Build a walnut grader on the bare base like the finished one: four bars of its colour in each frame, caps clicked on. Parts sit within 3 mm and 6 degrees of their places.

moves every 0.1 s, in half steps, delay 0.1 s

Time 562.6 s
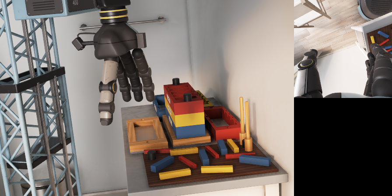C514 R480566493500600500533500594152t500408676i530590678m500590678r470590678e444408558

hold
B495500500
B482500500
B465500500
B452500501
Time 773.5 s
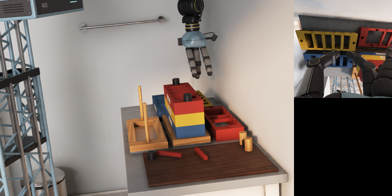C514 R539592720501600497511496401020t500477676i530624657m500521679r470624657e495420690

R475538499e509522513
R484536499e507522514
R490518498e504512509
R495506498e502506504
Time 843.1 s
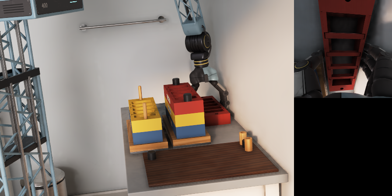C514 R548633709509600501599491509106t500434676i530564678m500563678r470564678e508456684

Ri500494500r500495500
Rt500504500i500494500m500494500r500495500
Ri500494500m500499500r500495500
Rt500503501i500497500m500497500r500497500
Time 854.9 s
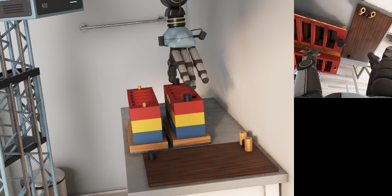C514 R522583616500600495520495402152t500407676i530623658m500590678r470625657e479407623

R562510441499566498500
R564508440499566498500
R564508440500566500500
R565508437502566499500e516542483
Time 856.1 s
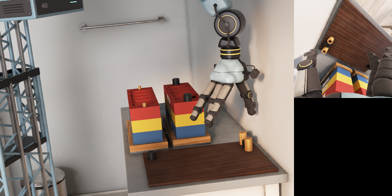C514 R553612586496600499419496442152t500407676i530623658m500590678r470625657e495451614

R499550503e508542498
R499520503497500499500e503514501
Re500502500
R500498500
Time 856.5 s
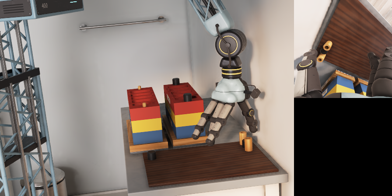C514 R553621586496600498419496442152t500407676i530623658m500590678r470625657e496456614

hold
hold
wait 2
R500504504500506500500
R499506507500512500500
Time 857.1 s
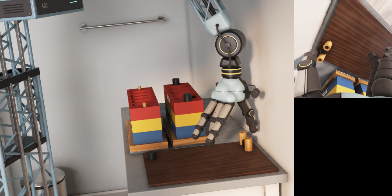C514 R553621586497600497419496442152t500407676i530623658m500590678r470625657e496456614

R497510512500516500500
R498512514500518500500
R496514515500520500500
R498514514500520500500
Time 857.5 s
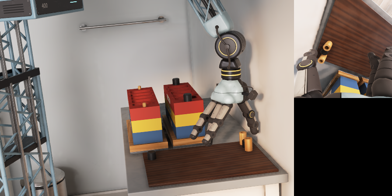C514 R553623588496600498412496452152t500407676i530623658m500590678r470625657e497458617

R497520512500516500500
R499528507500510500500
R499532503
R500528500
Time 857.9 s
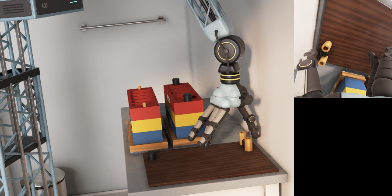C514 R553628590496600498408496461152t500407676i530623658m500590678r470625657e499462618

R498518501
R498506501
R491500500
R481498498
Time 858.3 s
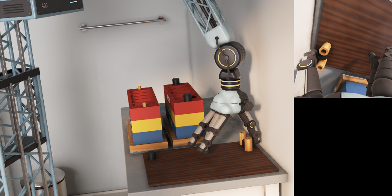C514 R552631590496600498408496461152t500407676i530623658m500590678r470625657e499464618

R471498496
R470498497
R468500498
R469500500
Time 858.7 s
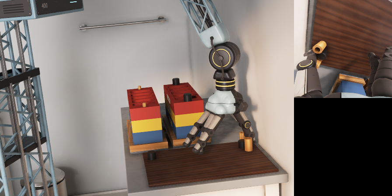C514 R547631590496600498408496461152t500407676i530623658m500590678r470625657e498461617

R468500498
R470498497
R471500496
R477500498
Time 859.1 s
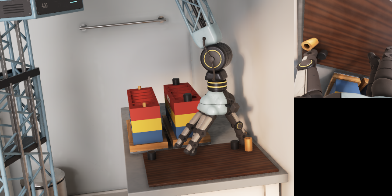C514 R541630589496600498408496461152t500407676i530623658m500590678r470625657e497458615

R484500499
R494496501
R500486500
R503474501
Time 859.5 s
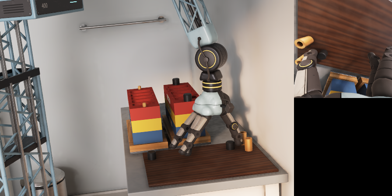C514 R538630589496600498408496461152t500407676i530623658m500590678r470625657e496456615

R504466500
R504466500
R502478499
hold
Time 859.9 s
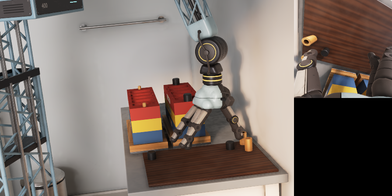C514 R539624589496600498408496461152t500407676i530623658m500590678r470625657e496451616

hold
hold
hold
R500484500t500504500m500497500
R500468500t500507500m500493500
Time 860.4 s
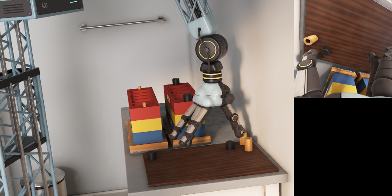C514 R539623589496600498408496461152t500408676i530623658m500589678r470625657e496450616

R497452499t500510500m500491500
R489450501t500510500m500490500
R471462501t500510500m500490500e482454491
R453480503500498500500t500508500m500490500
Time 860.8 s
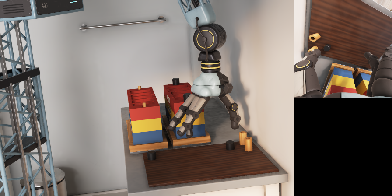C514 R537614589496600498408496461132t500421676i530623658m500576679r470625657e493441616

R441498502500496500500t500507500m500490500
R442504504500494500500t500506500m500489500
R439506503500494500500t500506499m500489499
R439506503t500507499m500489499
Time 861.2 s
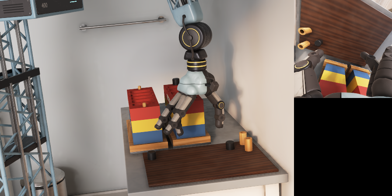C514 R525614590497600498409496458111t500429676i530623658m500563678r470625657e490437613

R438506501501496502500t500508500m500490500
R439506503501496502500t500508500m500490500
R441506502500494500500t500509500m500489500
R439506503500496500500t500509500m500488500
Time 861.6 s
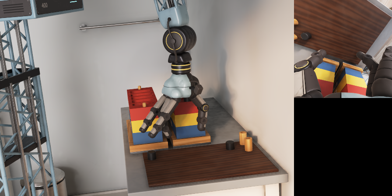C514 R513615590497600498411496455089t500437676i530623658m500550678r470625657e488435610

R439506503500496500500t500509500m500488500
R439508503501496502500t500509500m500489500
R441506502500494500500t500509500m500489500
R438506501t500509500m500489500
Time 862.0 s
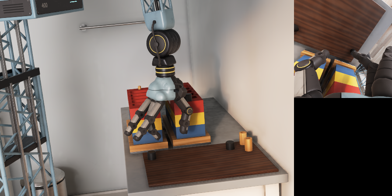C514 R501617590497600498412496452065t500447676i530623658m500536678r470625657e485434606

R439508503500496500500t500510500m500495500
R444512503501496502500t500511500m500496500
R461522501t500512500
R476532501t500512500
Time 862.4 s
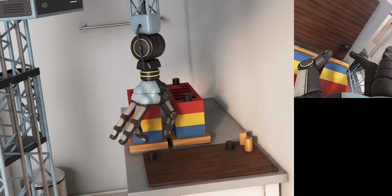C514 R490619591497600498414496450047t500459676i530623658m500529678r470625657e483435603

R491536500t500503499i500501499m500495499
R500532500t500510497i500498501m500483495r500495504
R500520500t500503500i500501498m500500501r500501500
Rt500503500m500500501r500501500
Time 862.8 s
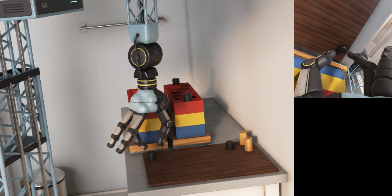C514 R489625591496600498414496450030t500468675i530619662m500522677r470623658e485441601

Rt500501501i500503497m500509502r500502498
hold
Ri500506495r500501499
Rr500503497
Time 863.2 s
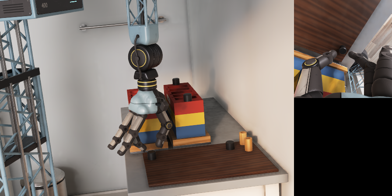C514 R489625591496600498414496450036t500469676i530618663m500528678r470621661e485441601

Ri500507493r500503497
Ri500503497r500505496
Ri500502498r500503497
Rr500505496
Ri500504496r500504496
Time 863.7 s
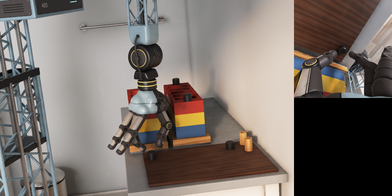C514 R489625591496600498414496450036t500469676i530622659m500529678r470622660e485441601

R500506500500498500500
R500516500
R500526500i500503497r500504496
R500528500i500503497
R500522500
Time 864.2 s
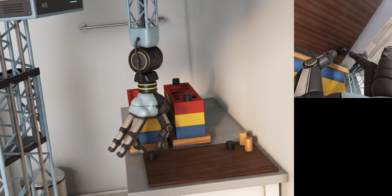C514 R489629591496600498414496449036t500469676i530621660m500529678r470622660e486445601

hold
Ri500503497
hold
Rt500503500i500504496m500497500r500503497
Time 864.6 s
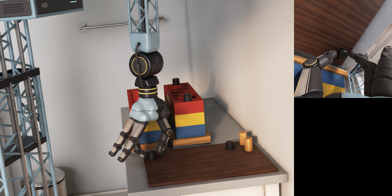C514 R489631591496600498414496449036t500469676i530620661m500528678r470622660e486446601

Rt500505500m500496500
Rm500496500
Rt500504500m500496500
Rt500504500m500496500
Rt500504500m500496500
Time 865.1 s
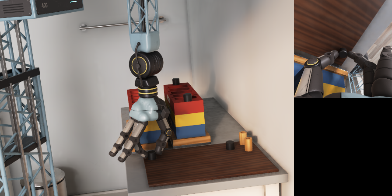C514 R489631591496600498414496449025t500475676i530620661m500523678r470621660e486446601

Rt500501500m500498500
Rt500503499i500502498m500494498r500501499
Ri500498502m500493497r500497503
Rt500505498i500495504m500492497r500494504
Ri500495504r500494504
Ri500495503m500493498r500494504
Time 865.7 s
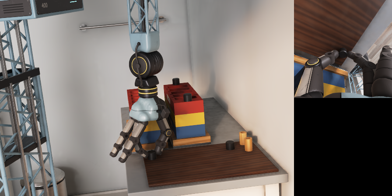C514 R489631591496600498414496449024t500475676i530616665m500522677r470615665e486446601

Ri500496502r500492505
Ri500497502r500492505
R500498500i500493504r500492505
R500492500i500492505r500493504
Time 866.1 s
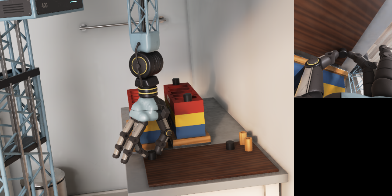C514 R489631591496600498414496449023t500475675i530611668m500522678r470607670e486446601

R500480500
R500464500i500495502
R498436501
R499408503500498500500i500497501
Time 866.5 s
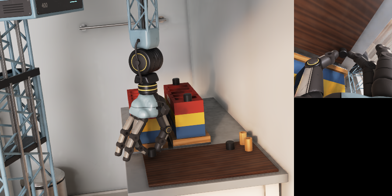C514 R489626591497600498414496449023t500475675i530602673m500522678r470601673e484439602

R498384505
R498376514
R497382539
R493398568
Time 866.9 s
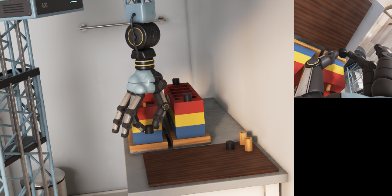C514 R489603592497600497414496448023t500475675i530600673m500522678r470601673e478417609

R489416592502500499500
R488430599
R490452585
R493476563
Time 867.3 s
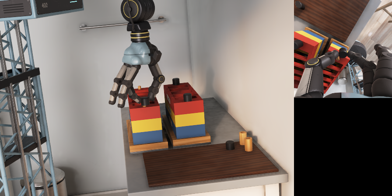C514 R486587610498600498414497449023t500475675i530600673m500522678r470601673e476402623

R497504535
R499520512
R500520500
hold
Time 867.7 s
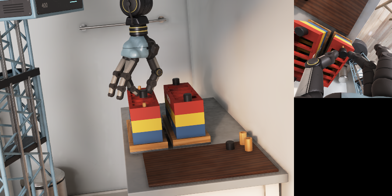C514 R486587616498600498414497448023t500475675i530600673m500522678r470601673e478404626

hold
hold
hold
hold
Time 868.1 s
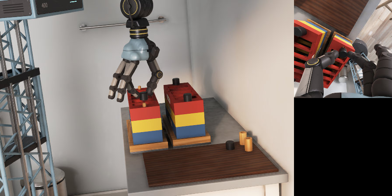C514 R486588616498600498414497448023t500475675i530600673m500522678r470601673e478404626

hold
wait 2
R499504498
R499510498
R501512497
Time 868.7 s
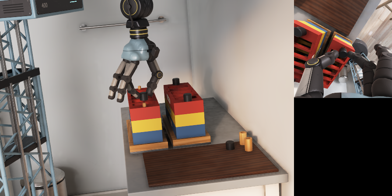C514 R486589616498600498414497448023t500475675i530600673m500522678r470601673e478405625

R502512499
R500512500
R498514501
R500514500
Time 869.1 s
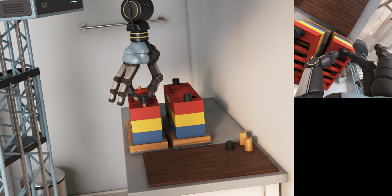C514 R486591616497600498414497448023t500475675i530600673m500522678r470601673e480407624

R500514500
R500508500
hold
hold
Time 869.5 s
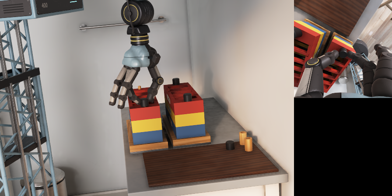C514 R486593616498600498414497448023t500475675i530600673m500522678r470601673e481409624

hold
Rt500512496i500504498m500482494r500503498
Rt500523491m500466485
R501502502t500532485i500501500m500454474r500500499
R503504501i500496502r500496502
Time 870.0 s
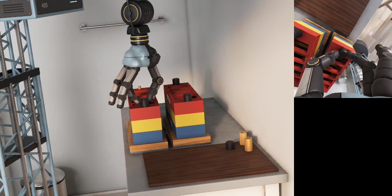C514 R486594616498600498414497448021t500477675i530603672m500521677r470602672e481409624

R503512501i500494503r500494503
R500518500i500494503r500495503
R500524500i500496502r500496502
R500530500
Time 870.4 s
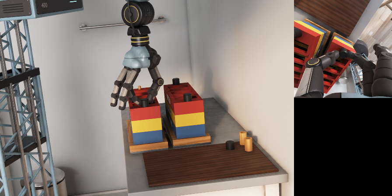C514 R486595616498600498414497448020t500478674i530596675m500522676r470596675e482410624

R500528500
hold
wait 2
R499512498
R499500498
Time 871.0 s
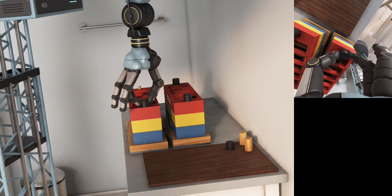C514 R486595616498600498414497448020t500479674i530596676m500522676r470596675e482411624

R499496498
R497492499t500522491i500499501m500463483r500499501
Rt500508497i500499500m500487496r500499500
Rt500500499i500500499m500499500r500500499
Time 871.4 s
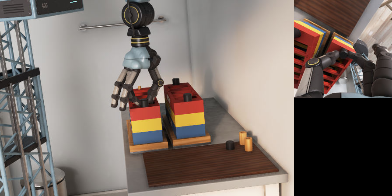C514 R486594616497600498414497448021t500478675i530596676m500522677r470595676e481409624

Ri500501500m500500499r500501500
Rt500500499i500501500m500500499r500501500
Rm500500499
Rt500498500m500502500
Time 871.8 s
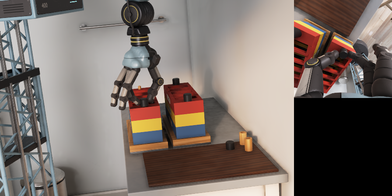C514 R486594616497600498414497448025t500476674i530596676m500525677r470596676e481409624

Rt500497500
hold
Rt500498500i500508496m500501500r500508496
Rt500497501i500517491m500502501r500517491
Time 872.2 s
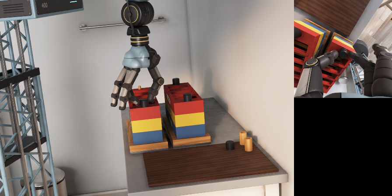C514 R486594616498600498414497448030t500473674i530597675m500526677r470597675e481409624

Rt500497501i500517490r500517490
Rt500497501i500515489r500516489
Ri500512491m500501500r500513490
Ri500510492r500510492
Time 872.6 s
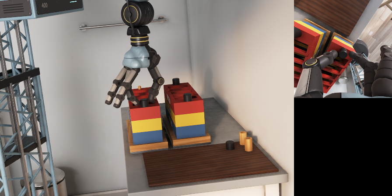C514 R486594616498600498414497448034t500470675i530618662m500528678r470619662e481409624

Ri500506495
R500492500
R500476500i500504496
R508460489500494500500r500501499
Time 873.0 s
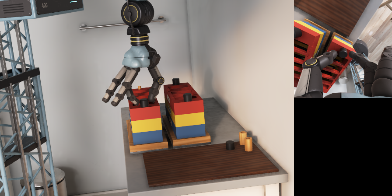C514 R486592616497600498414497448035t500470675i530621660m500528678r470624658e480408624

R523450475500482500500
R544468454500464500500
R565502433500448500500
R581532425501438502500
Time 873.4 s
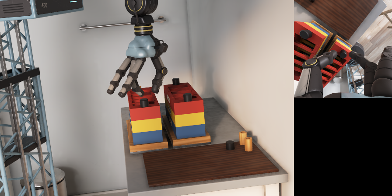C514 R494586608498600498428497431035t500470675i530622660m500528678r470624657e477404623

R588540430500434500500
R591540444500432500500e515558453
R592538457499432498500e515558457
R599540465499434498500e517564463
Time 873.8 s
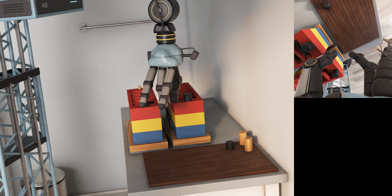C514 R512594596498600497467497406035t500470675i530622660m500528678r470625657e480415613

R601540475499434498500e519562471
R603540487499434498500e521568474
R606538502498434496500e521568479
R608544512498434496500
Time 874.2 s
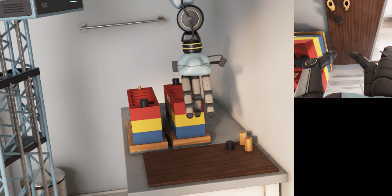C514 R532602593500600496513496401035t500470675i530622660m500528678r470625657e483429607

R611550521499436498500
R595568525499446498500
R566588521499464498500
R532588511499480498500
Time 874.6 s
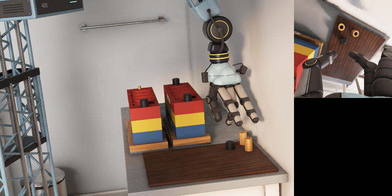C514 R551615597501600496548496412035t500470675i530622660m500528678r470625657e490447606

R512568505
R502540504
R499518503
hold
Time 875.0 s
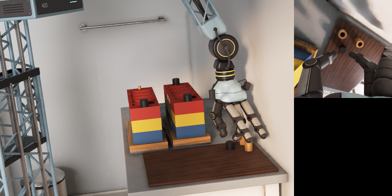C514 R553625598502600496551496414035t500470675i530622660m500528678r470625657e492457607

hold
hold
hold
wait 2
R498512501499500498500
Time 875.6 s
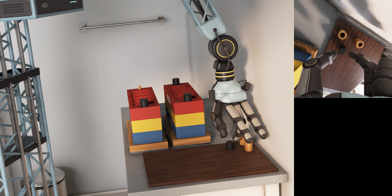C514 R553625598502600496551496414035t500470675i530622660m500528678r470625657e492456607

R498524501e501518497
R498532501
R499528498
R500516500
